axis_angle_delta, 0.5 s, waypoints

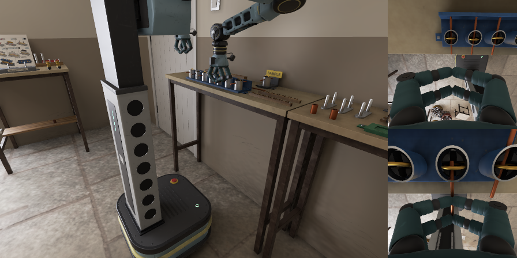R 317 -48 852, 0 0 -100, -1 -100 0, 0, tips 19 -6 109, 19 6 109, -19 6 109, -19 -6 109. L 325 266 960, 0 0 -100, 0 -100 0, 0, tips 19 6 109, 19 -7 109, -19 -7 108, -19 6 108. Base. Camera -314 -755 1063, 51 74 -43, 82 -57 -1

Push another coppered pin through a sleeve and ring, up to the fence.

right position: 1.3 0.0 0.0; thumb: 0.0 0.8 -0.7; index: 0.0 -1.3 -1.1; middle: 0.0 -1.2 -0.9; ring: 0.0 1.3 -1.1
left position: 0.0 0.0 0.0; rotation: 0.99 0.10 0.02 0.1; thumb: 0.0 -0.1 -0.1; index: 0.0 0.1 -0.1; middle: 0.0 0.1 -0.1; ring: 0.0 -0.2 -0.1
base: 0.0 0.0 0.0
